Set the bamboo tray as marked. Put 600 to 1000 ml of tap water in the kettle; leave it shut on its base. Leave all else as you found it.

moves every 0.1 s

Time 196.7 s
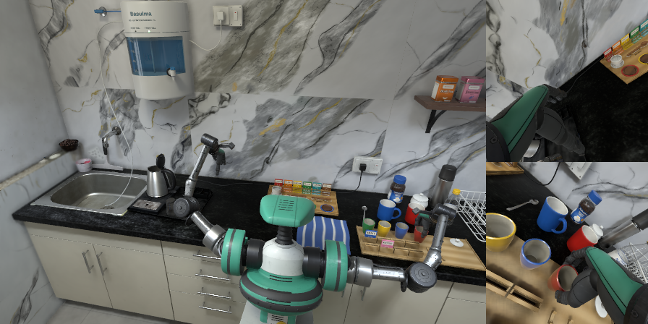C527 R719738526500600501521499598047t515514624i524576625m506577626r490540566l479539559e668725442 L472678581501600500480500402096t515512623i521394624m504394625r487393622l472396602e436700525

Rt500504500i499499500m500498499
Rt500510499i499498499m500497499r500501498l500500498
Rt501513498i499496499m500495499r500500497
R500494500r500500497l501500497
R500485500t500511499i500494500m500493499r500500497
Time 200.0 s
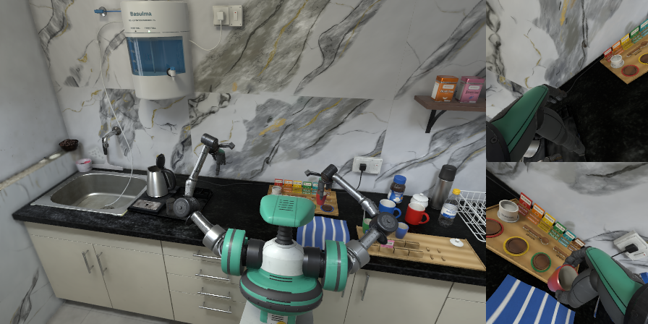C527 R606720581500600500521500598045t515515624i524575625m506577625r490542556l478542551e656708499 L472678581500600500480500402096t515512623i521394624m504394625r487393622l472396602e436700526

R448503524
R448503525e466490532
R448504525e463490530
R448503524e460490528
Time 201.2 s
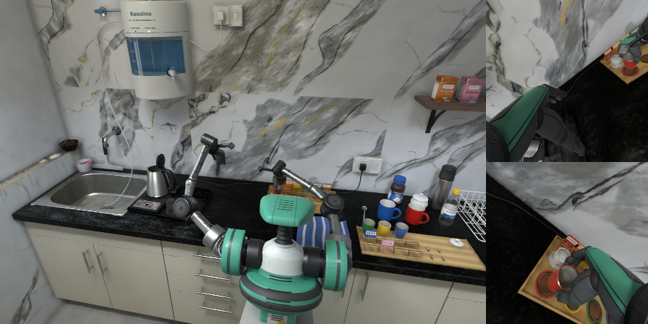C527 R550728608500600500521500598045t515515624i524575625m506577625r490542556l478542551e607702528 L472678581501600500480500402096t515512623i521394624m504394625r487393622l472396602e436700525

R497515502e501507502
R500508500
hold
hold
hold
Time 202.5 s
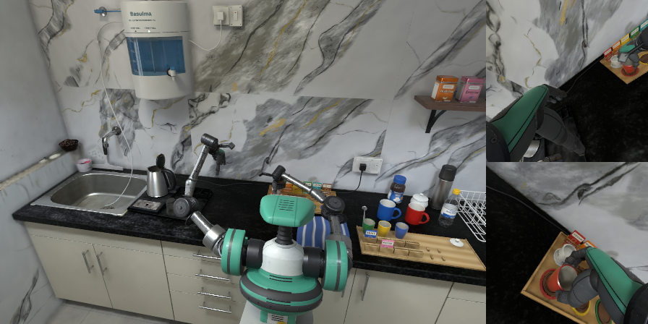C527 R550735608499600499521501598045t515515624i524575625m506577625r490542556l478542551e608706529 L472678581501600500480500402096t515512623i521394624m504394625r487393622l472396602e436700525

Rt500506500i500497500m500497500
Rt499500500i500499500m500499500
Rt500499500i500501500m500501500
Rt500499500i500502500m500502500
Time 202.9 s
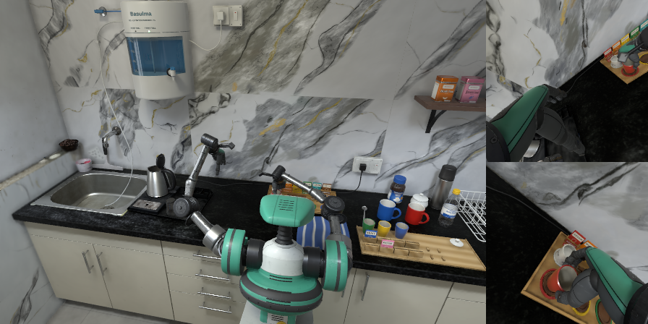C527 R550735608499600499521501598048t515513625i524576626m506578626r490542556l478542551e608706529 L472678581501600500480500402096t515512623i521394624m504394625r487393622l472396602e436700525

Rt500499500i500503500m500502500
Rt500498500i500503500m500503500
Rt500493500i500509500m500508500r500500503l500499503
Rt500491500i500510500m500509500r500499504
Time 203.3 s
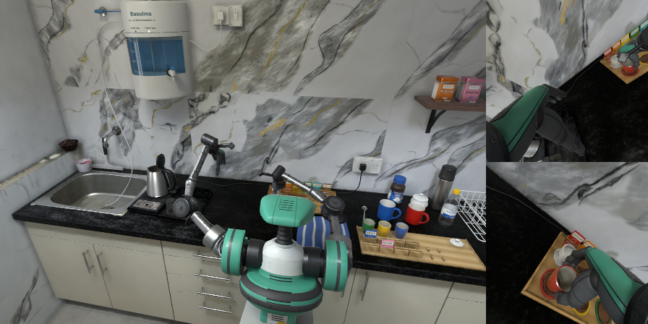C527 R550735608499600499521501598056t515511625i524581626m506582626r490542557l478541551e608706529 L472678581501600500480500402096t515512623i521394624m504394625r487393622l472396602e436700525

Rt500494500r500498507l501498506
hold
Rr500500504l500500503
Rr500500502l500500502
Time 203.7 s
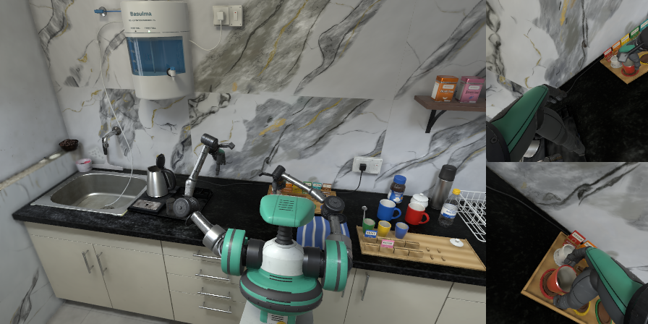C527 R550735608499600499521501598069t515505625i524588626m506589626r490540564l478539557e608706529 L472678581501600500480500402096t515512623i521394624m504394625r487393622l472396602e436700525

R500495500r500500502
R500485500
R502474498r500500501l501500501
R507467496
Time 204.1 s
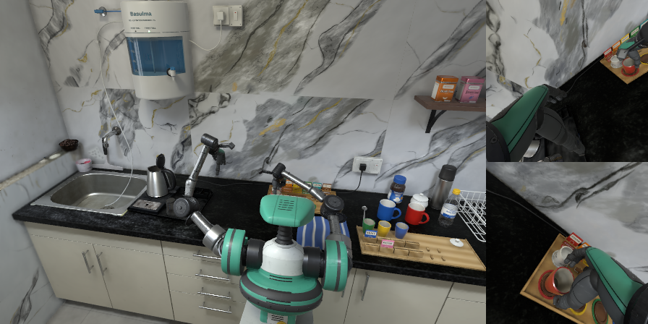C527 R550730608499600499521501598069t515504625i524588626m506589626r490540565l479539559e607704528 L472678581501600500480500402096t515512623i521394624m504394625r487393622l472396602e436700525

R518470490
R533482482e534492491
R545493475e552497485
R550499472
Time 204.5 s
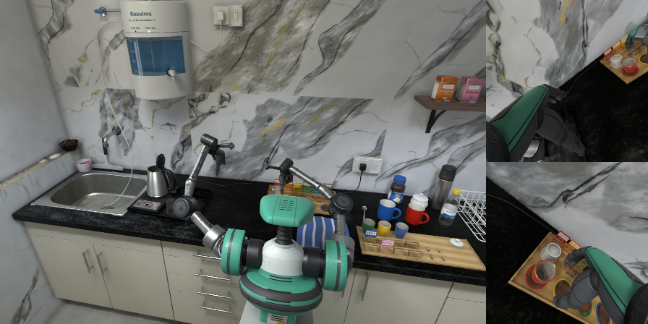C527 R561722602499600500521500598069t515504625i524588626m506589626r490540566l479539559e618701524 L472678581501600500480500402096t515512623i521394624m504394625r487393622l472396602e436700525

R550500472500500500500
R550501472
R550501472
R550501472e543506470
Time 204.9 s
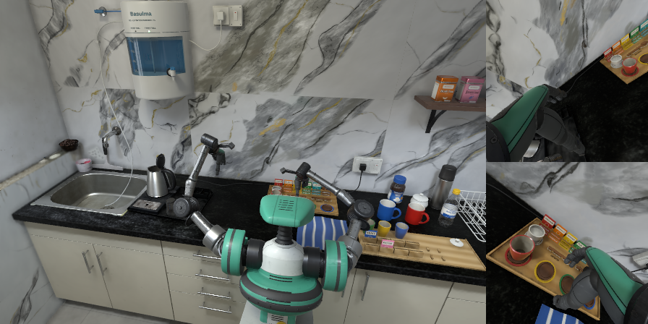C527 R581722591499600500521500598069t515504625i524588626m506589626r490540566l479539559e639705515 L472678581501600500480500402096t515512623i521394624m504394625r487393622l472396602e436700525

R550501472
R550501471
R550501472
R550501472
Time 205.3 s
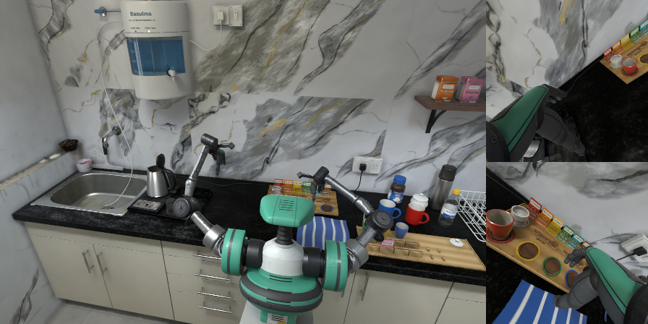C527 R601723580499600500521500598069t515504625i524588626m506589626r490540566l479539559e654708501 L472678581501600500480500402096t515512623i521394624m504394625r487393622l472396602e436700525

R549500472
R549500472e525509458
R549500472e521508457
R550501472500500499500
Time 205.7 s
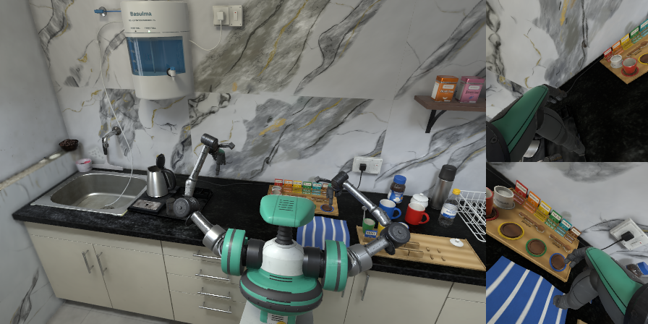C527 R621723569499600500521500598069t515504625i524588626m506589626r490540566l479539559e664713484 L472678581501600500480500402096t515512623i521394624m504394625r487393622l472396602e436700525

R549500472
R549501473
R550500473
R550500472
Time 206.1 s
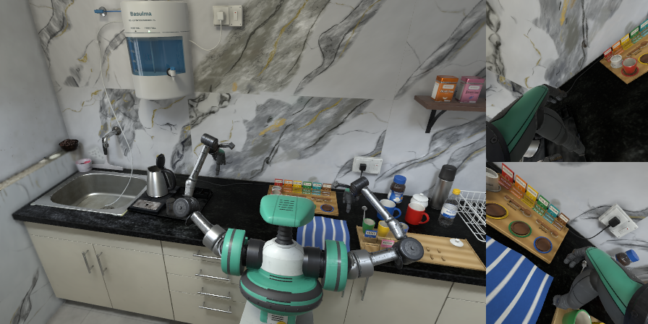C527 R640724558500600500521500598069t515504625i524588626m506589626r490540566l479539559e669718467 L472678581501600500480500402096t515512623i521394624m504394625r487393622l472396602e436700525

R550500472
R549501472
R549500472
R549500472
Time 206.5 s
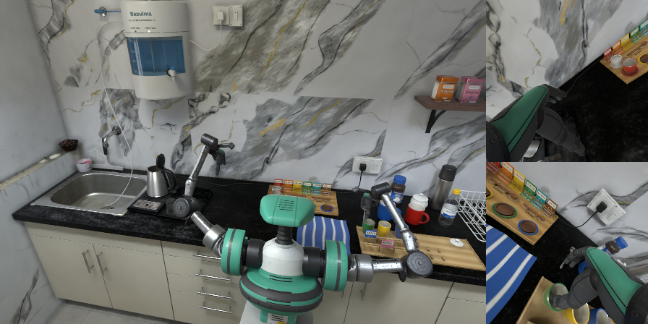C527 R660724546500600500521500598069t515504625i524588626m506589626r490540566l479539559e670721452 L472678581501600500480500402096t515512623i521394624m504394625r487393622l472396602e436700525

R547501474
R542504477
R531508482e498506484
R518512490e498507488
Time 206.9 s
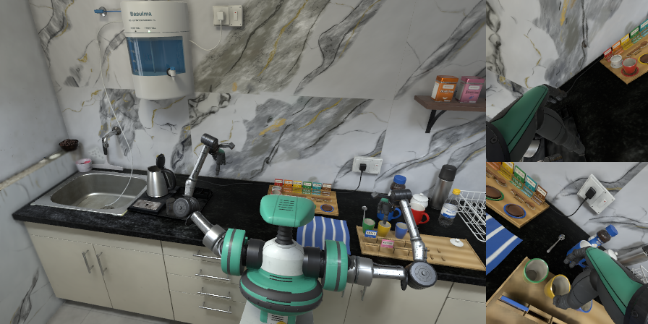C527 R677726537499600500521500598069t515504625i524588626m506589626r490540566l479539559e668723443 L472678581501600500480500402096t515512623i521394624m504394625r487393622l472396602e436700525

R507512496
hold
hold
hold
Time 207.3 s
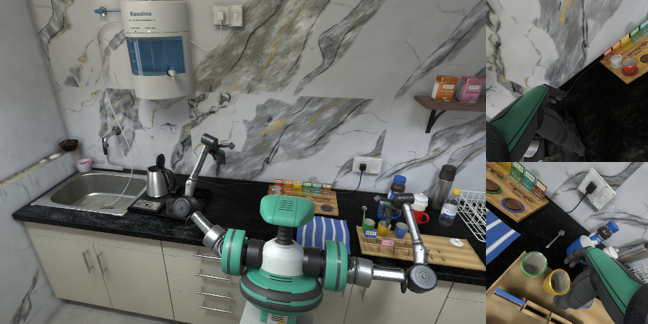C527 R678729536500600500521500598069t515504625i524588626m506589626r490540566l479539559e668725441 L472678581501600500480500402096t515512623i521394624m504394625r487393622l472396602e436701526

hold
R500505499500501500500
R500511498
R501515497
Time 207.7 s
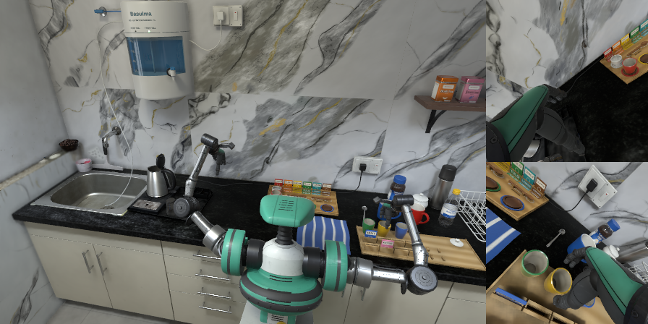C527 R678732536500600500522500598069t515504625i524588626m506589626r490540566l479539559e668725439 L472678581501600500480500402096t515512623i521394624m504394625r487393622l472396602e436701526

R500516498
R500516500
R500514500
R500508500
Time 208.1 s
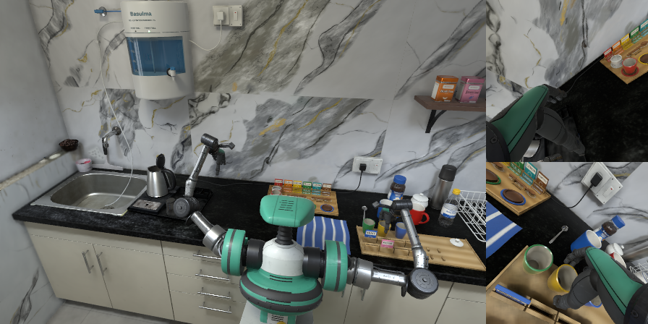C527 R679738536500600500522500598069t515504625i524588626m506589626r490540566l479539559e667726436 L472678581501600500480500402096t515512623i521394624m504394625r487393622l472396602e436701526

hold
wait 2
Rt500504500i499496500m500495500
hold
Rt500504500i500496500m500495500
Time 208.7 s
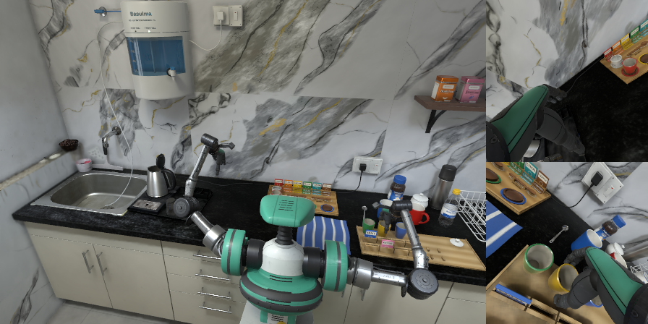C527 R679738536500600500522500598063t515507625i523585626m506585626r490540566l479539559e667726436 L472678581501600500480500402096t515512623i521394624m504394625r487393622l472396602e436701526

Rt500504500i500496500m500495500
Rt500504500i500496500m500494500
Rt500504500i500495500m500494499
Rt500504500i500495500m500494499
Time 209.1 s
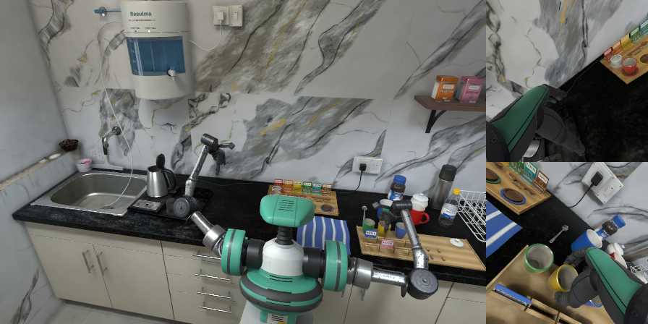C527 R679738536500600500522500598053t515512625i524581626m506579626r490540566l479539559e667726436 L472678581501600500480500402096t515512623i521394624m504394625r487393622l472396602e436701526

Rt500504500i500495500m500494500
Rt500499500i500495500m501500500
Ri500495500
Rt500502500i500499500m500498499
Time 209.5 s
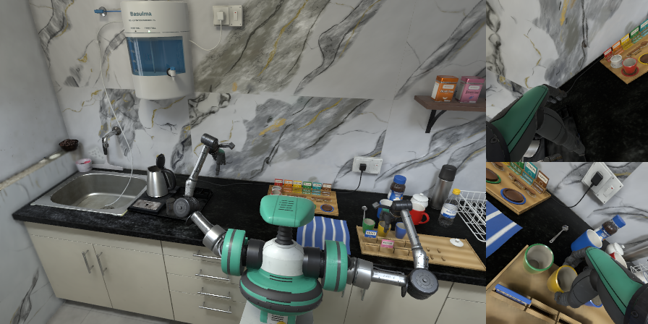C527 R678738536500600500522500598050t515511625i524575626m507578626r490540566l479539559e667726436 L472678581501600500480500402096t515512623i521394624m504394625r487393622l472396602e436701526

Rt501508499i500498499m500495499r500500499l500500499
Rt501513499i500496499m500493499r500500497l500500497
Rt501513499i499495499
R500494500t500513498i499494499m499493498r500500497l501500497
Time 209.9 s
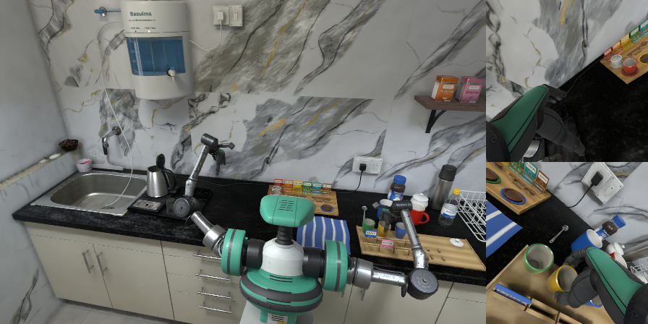C527 R679738536500600500522500598047t515513624i524575625m507576626r490540563l479539557e667726436 L472678581501600500480500402096t515512623i521394624m504394625r487393622l472396602e436701526

R500485500r500500497
R500473500l501501498
R499465500t500512499r500500497l500500498
R497462501
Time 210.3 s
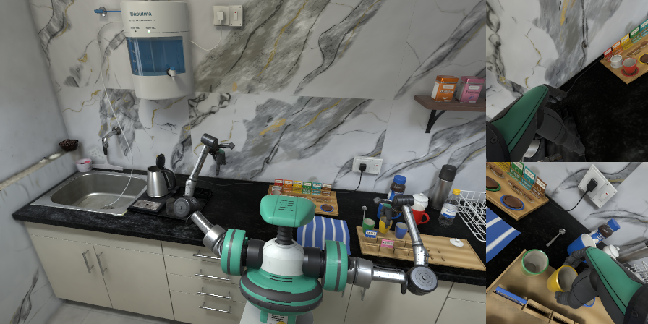C527 R679729536500600500522500598047t515513624i523575625m506576625r490540560l479540554e668724440 L472678581501600500480500402096t515512623i521394624m504394625r487393622l472396602e436701526

R494462504r500501497l500500498
R487465509
R477470515
R467480521t500513499r500501499l500501499
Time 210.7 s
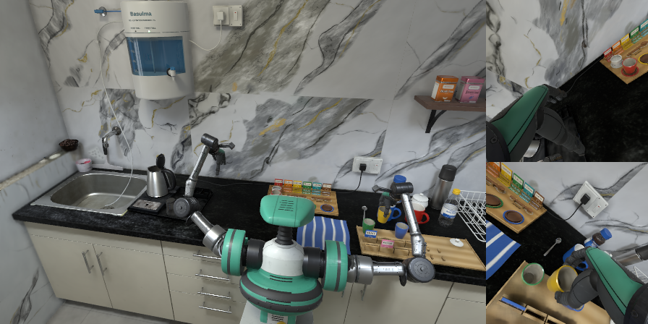C527 R674715539500600500522500598047t515513624i523575625m506576625r490541557l479540552e670721450 L472678581500600500480500402096t515512623i521394624m504394625r487393622l472396602e436701526

R458491527e500490527
R453500530e499491526
R451505531m501493499r499501499l500501499e497490528
R451508531e497492530
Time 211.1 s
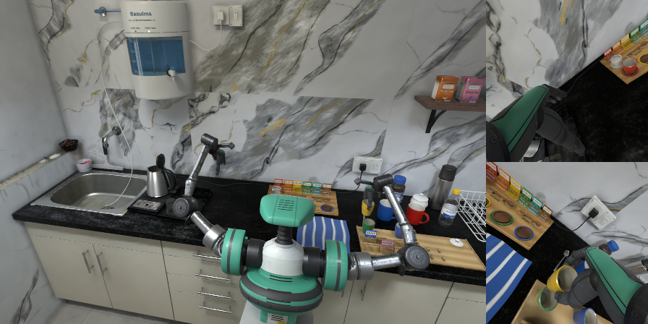C527 R656714550500600500522500598047t515513624i523575625m506576625r490542557l478541551e670717462 L472678581501600500481500402096t515512623i521394624m504394625r487393622l472396602e436700525

R451507532
R451507531
R451507531
R451507531
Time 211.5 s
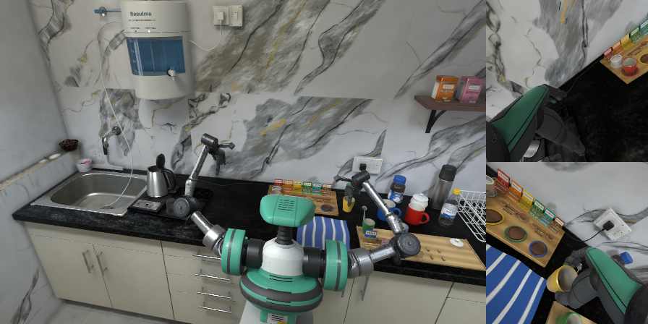C527 R637717563500600500522500598047t515513624i524575625m507576626r490543556l478542551e667714476 L472678581500600500480500402096t515512623i521394624m504394625r487393622l472396602e436700525

R451507531e485490540
R452508531e483491538
R452507531e480491538
R451506531e476491539
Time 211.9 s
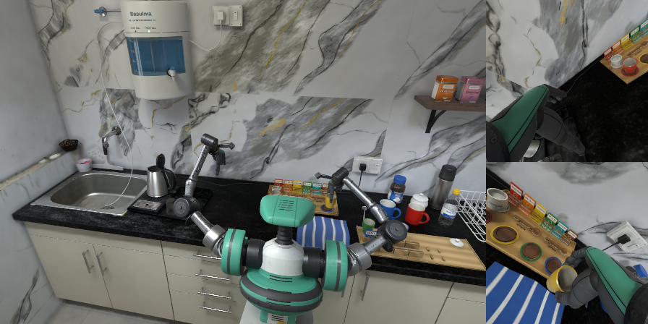C527 R617720576500600500522500598047t515513624i524575625m507576626r490543556l478542551e661711492 L472678581500600500480500402096t515512623i521394624m504394625r487393622l472396602e436701526

R451507531
R451507531500499500500
R451508531
R451507531
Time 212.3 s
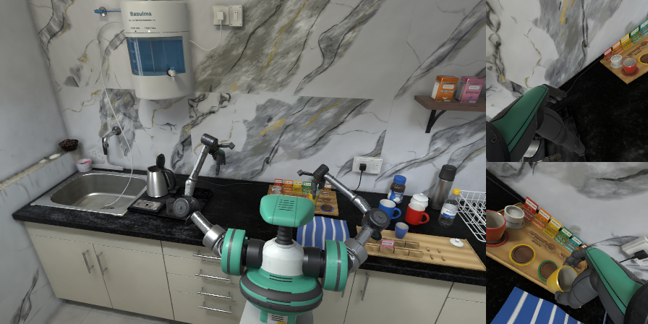C527 R598723588500600499521501598047t515513624i524575625m507576626r490543556l478542551e648708508 L472678581501600500480500402096t515512623i521394624m504394625r487393622l472396602e436700525

R451507531e462492530
R454507529
R458508527
R468511520
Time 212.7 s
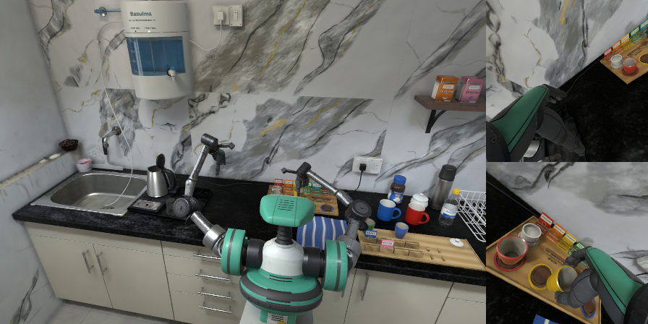C527 R579727600500600499521501598047t515513624i524575625m507576626r490543556l478542551e633706520 L472678581501600500480500402096t515512623i521394624m504394625r487393622l472396602e436700525

R482515512
R494513504
R499507500
hold
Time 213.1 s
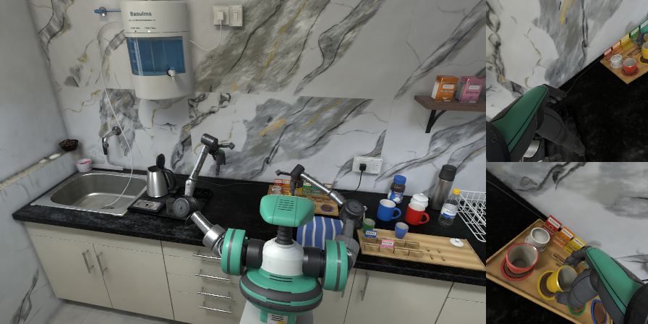C527 R575732603500600500521500598047t515513624i524575625m507576626r490543556l478542551e629708522 L472678581500600500480500402096t515512623i521394624m504394625r487393622l472396602e436700525

hold
hold
R501503501
R501507501
